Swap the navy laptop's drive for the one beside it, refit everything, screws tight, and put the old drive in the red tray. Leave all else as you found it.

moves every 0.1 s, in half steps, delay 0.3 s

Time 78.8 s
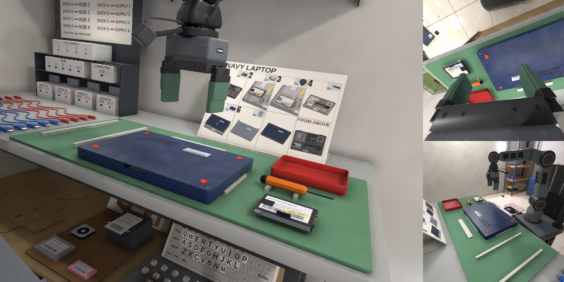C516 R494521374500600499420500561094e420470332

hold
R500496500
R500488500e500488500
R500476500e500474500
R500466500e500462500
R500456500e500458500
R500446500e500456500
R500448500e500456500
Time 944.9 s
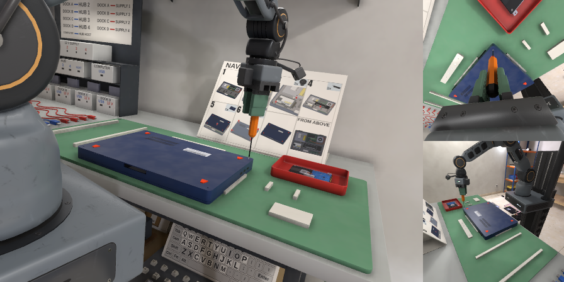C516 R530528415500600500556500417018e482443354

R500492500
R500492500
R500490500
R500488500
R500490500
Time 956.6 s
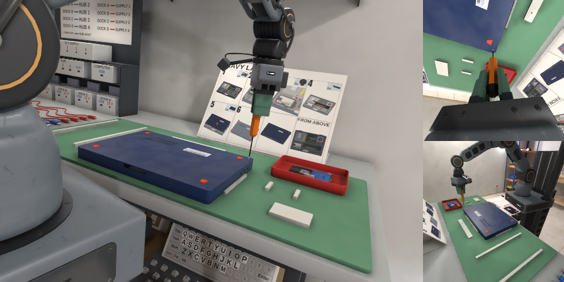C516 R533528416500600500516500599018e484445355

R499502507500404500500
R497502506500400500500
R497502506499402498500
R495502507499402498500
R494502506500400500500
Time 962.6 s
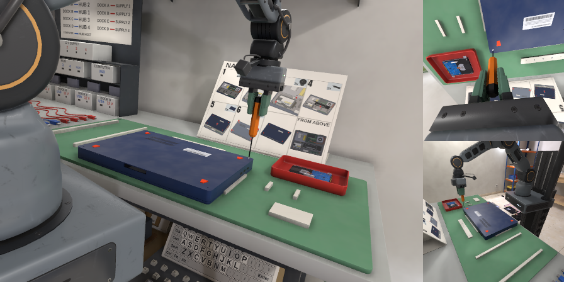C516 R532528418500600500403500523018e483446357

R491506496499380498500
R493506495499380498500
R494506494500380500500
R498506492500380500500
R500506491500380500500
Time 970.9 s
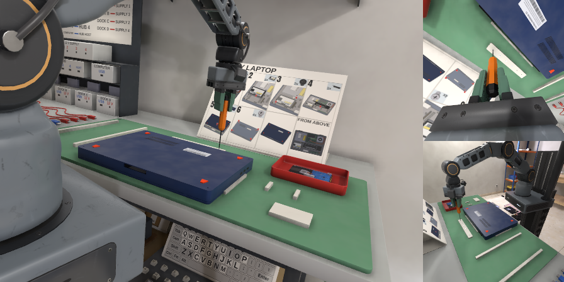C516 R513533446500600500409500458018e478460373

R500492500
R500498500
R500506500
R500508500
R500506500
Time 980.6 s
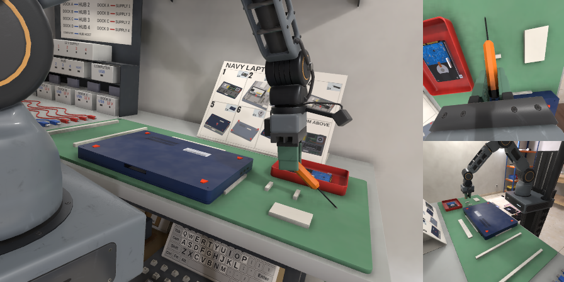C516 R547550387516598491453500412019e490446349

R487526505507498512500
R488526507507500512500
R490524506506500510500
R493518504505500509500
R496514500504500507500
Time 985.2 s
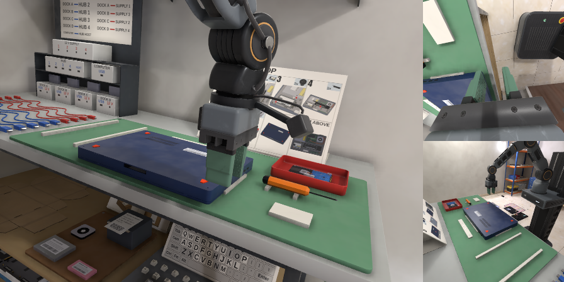C516 R511544350500600500453500412035e458443307

R462496535529500470500
R441490546537498463500
R433488553538494465500
R428492556543492469500
R425496555543492471500
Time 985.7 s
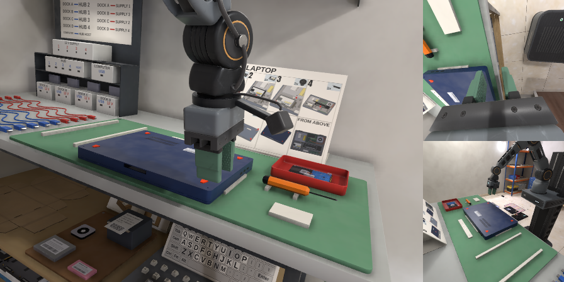C516 R504543356517597517456523413023e451437305

R425502551545492475500
R423510550547490478500
R417520548549488482500
R419526540549488482500
R424528536550490486500
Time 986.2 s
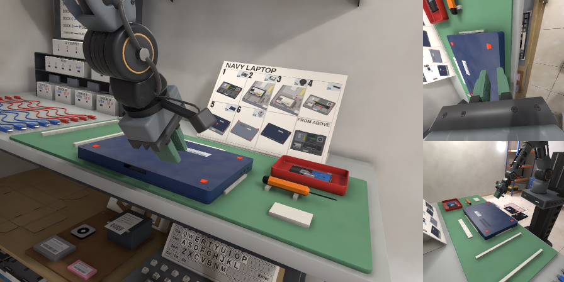C516 R485543370537576554473564428017e440433306

R433530533550492488500
R457534529550500491500
R479536523544506494500
R496534518532508496500
R504530511519506496500
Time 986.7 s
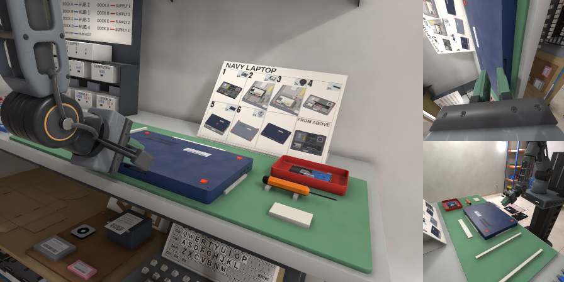C516 R467550380541540582487592462017e441446325

R506518506
hold
hold
hold
R501500502
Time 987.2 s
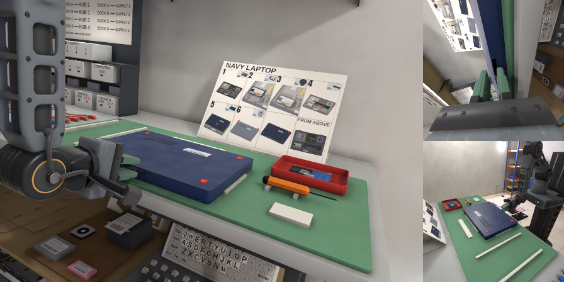C516 R467555382545525586488597478017e442458334

R503500505
R505500509
R505500509
R505500509
R503500510
R503500510
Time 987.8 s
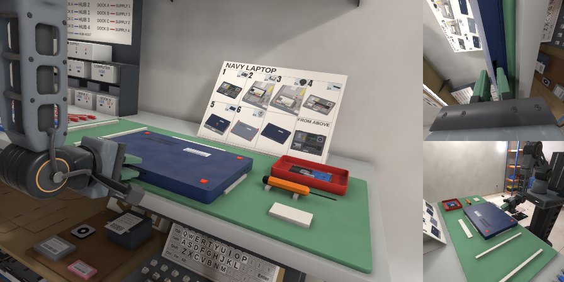C516 R468556384545526586488597477017e443458334

R504500507
R500500500
hold
hold
hold
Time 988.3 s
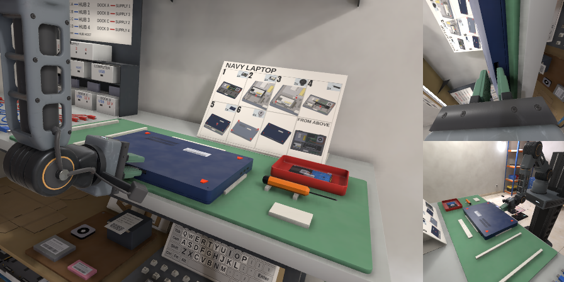C516 R469556385545526586488597477017e443458334

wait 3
R502498499
hold
R501496502
R501496502
R500500500
hold
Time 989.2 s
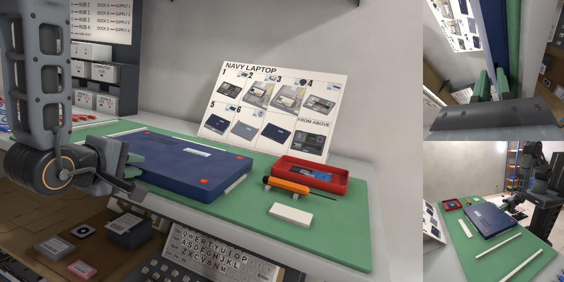C516 R469555385545526586488597477017e443458334

hold
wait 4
R500498500
R501496502
R501496502
R501496502
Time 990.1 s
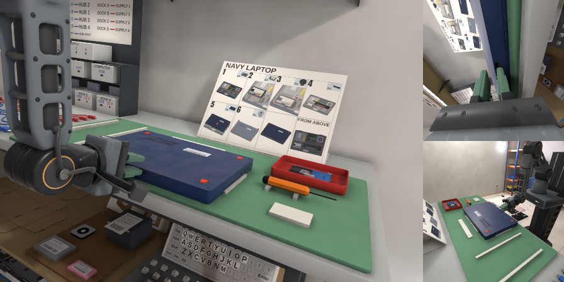C516 R469555385545526586488597477017e443458334

hold
R500498500
hold
hold
R501496502
R502492503502500499500
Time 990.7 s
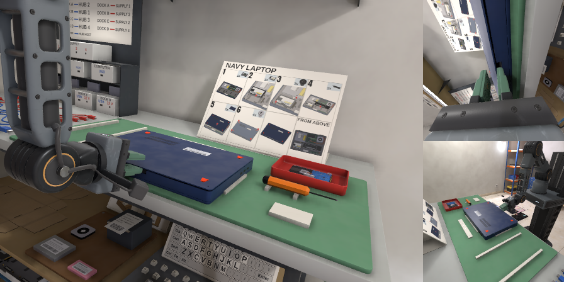C516 R469554386545526586488597477017e443457334

R504492507509500495500
R506496510517500490500
R507500512523500487500
R507500512525500488500
R506500510522500490500
R505500509517500490500
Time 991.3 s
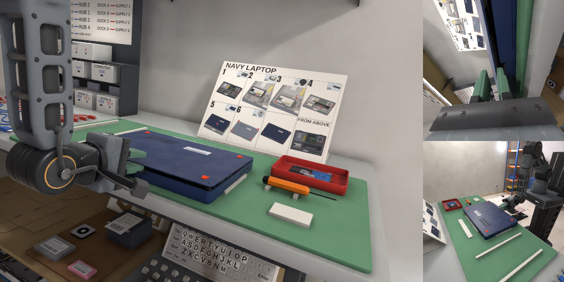C516 R470553387546517587493599485017e444462336

hold
R501498502503500498500
hold
R500500500500500500483
hold
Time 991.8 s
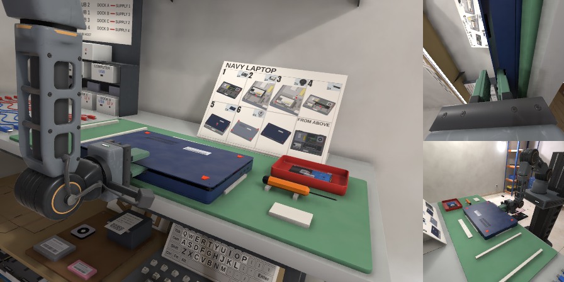C516 R471553389546500589500600500017e445469339

hold
hold
hold
hold
hold
hold
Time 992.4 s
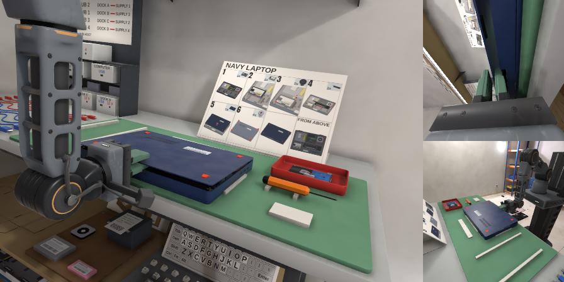C516 R471553389546500589500600500003e445469339

hold
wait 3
R500496500
hold
hold
hold
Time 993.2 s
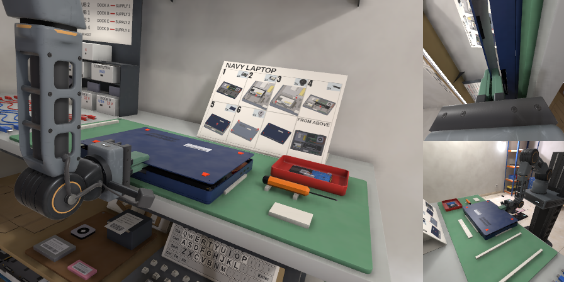C516 R471553389546501589500600499002e445468339

R500504500
R499510498502502499500
hold
hold
hold
hold
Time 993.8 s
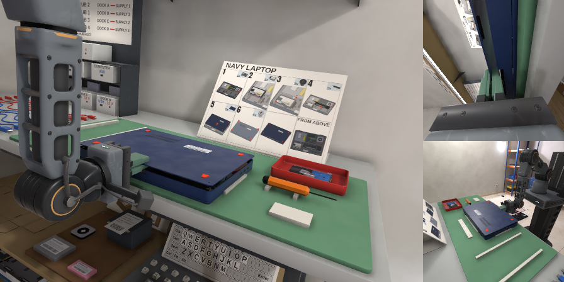C516 R471555389547501588500600499002e445469340

R500500500
R500502500
R500504500
hold
R500502500
R500502500
R500504500
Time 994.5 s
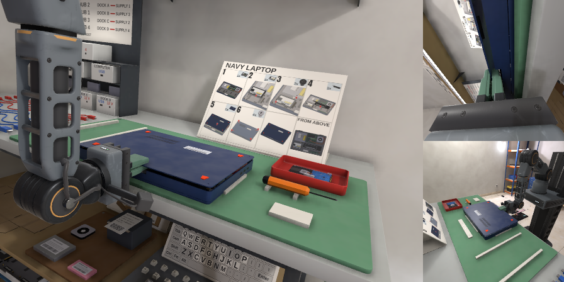C516 R471555389547501588500600499002e445470340

hold
R500502500
R500500500
hold
hold
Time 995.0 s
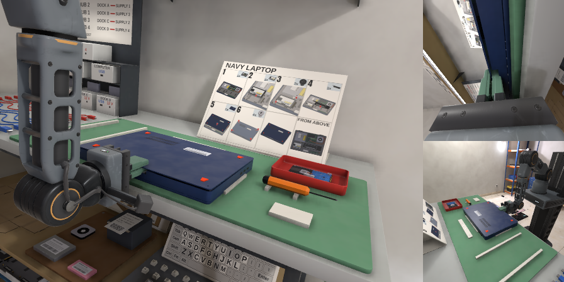C516 R471556389547500588500600500002e445471341

R500502500
hold
hold
R500496500502500499510
R500490500
hold
R500494500
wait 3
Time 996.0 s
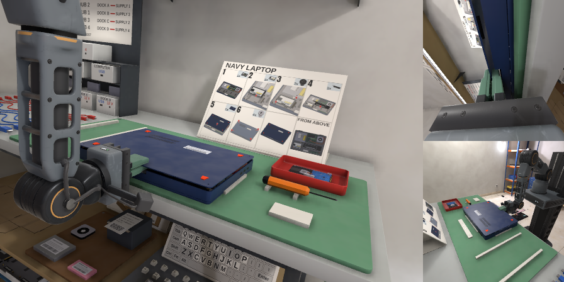C516 R471555389547500588500600500006e445470340

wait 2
R498500497
R499500494
R497500490
R496500489
R492500486
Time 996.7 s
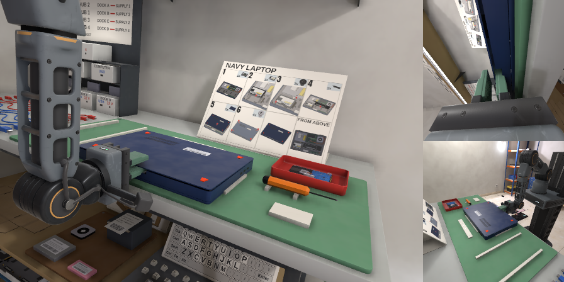C516 R471555389547499588500600500012e445470340

R492500486
R490498483
R489498481
R489500481
R493498483
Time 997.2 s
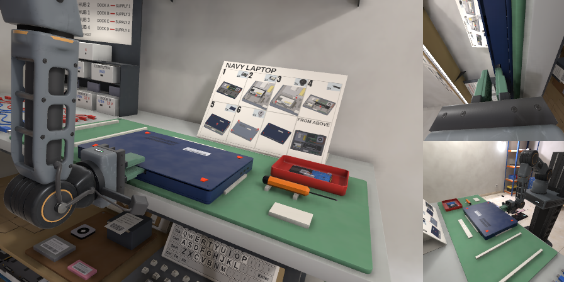C516 R469555385547500588500600500012e445470340

R497490490
R498482497497500502500
R500480500485498511500
R499482503471496518500
R500484500463494523500
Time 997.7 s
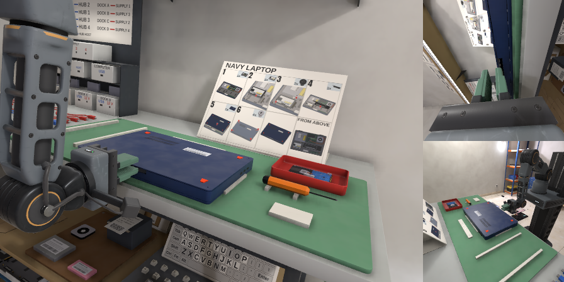C516 R467553382547500588500600500012e444469340

R496484497461494524500
R495484496461494524500
R493484495461494524488
R492486493458496523500
R488488491455500523500
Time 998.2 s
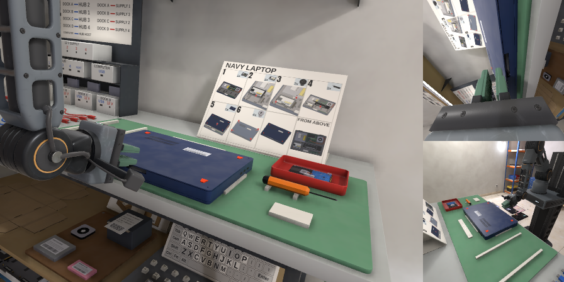C516 R466548382540536585481593469012e440447326

R483490489455500523500
R479492487455500523500
R478496485455500523500
R473500485455500523500
R472502483454498521500
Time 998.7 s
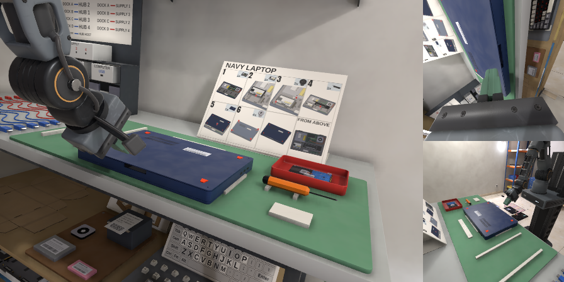C516 R463545379527572564465569437000e434434311

R474502482453498519500
R474502482453500519500
R474502482453500519500
R477500483460500515500
R483500486467500511500
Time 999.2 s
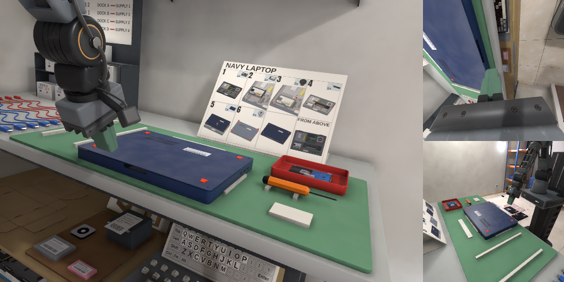C516 R456545375511595529455531416000e431433309

R487500489475500509500
R490500494481500506500
R494500497489500504500
hold
hold
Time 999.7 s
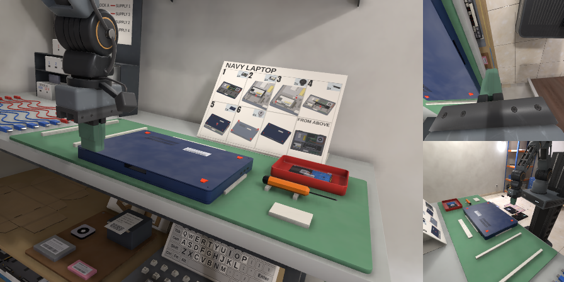C516 R452545372501600502453502412000e432435314

R502500499
hold
hold
hold
R500502500
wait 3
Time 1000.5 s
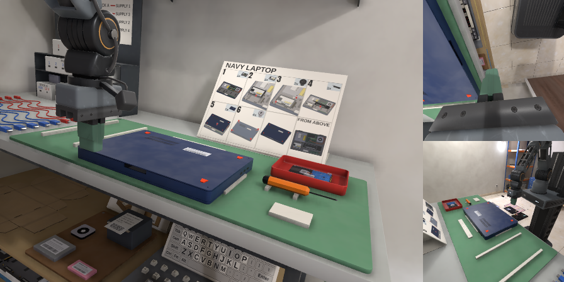C516 R452545372500600500453500411000e432436314

B503500500
B513500500
B528500500
B542500500
B552500500
B559500499
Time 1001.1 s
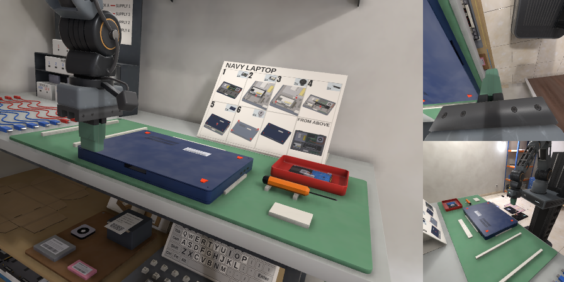C516 R453545374501600500453501411000e435436319

B562500499
B561500499
B555500500
B545500500
B533500500
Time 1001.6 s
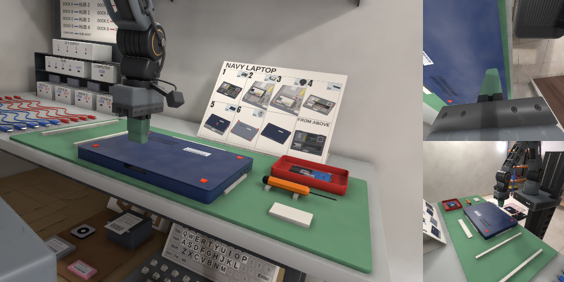C516 R472546397500600500453500412000e454436342

B519500500
hold
hold
hold
hold
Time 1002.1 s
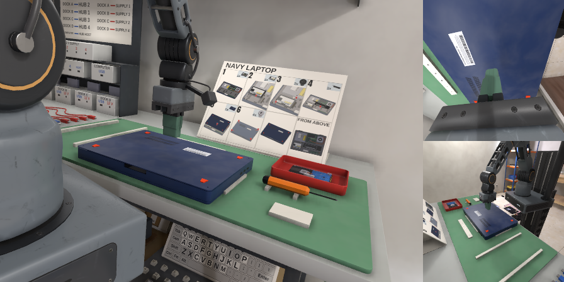C516 R483546412500600500453500412000e463436354

hold
hold
hold
hold
R500518500
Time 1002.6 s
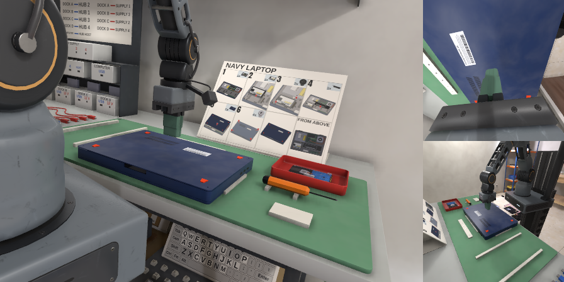C516 R483545411500600500453500412000e463436354

R497534499
R497542499
R497538499
R500528500
R500516500
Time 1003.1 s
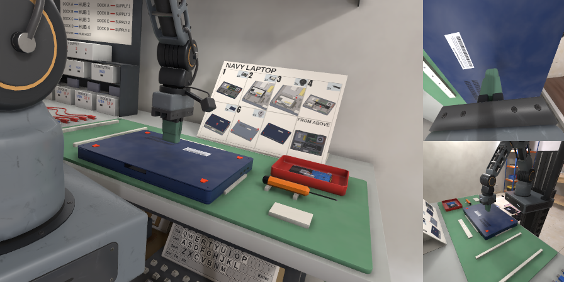C516 R483551411500600500453500412000e464438357

R500508500
R500506500
R500506500
R500508500
R500508500
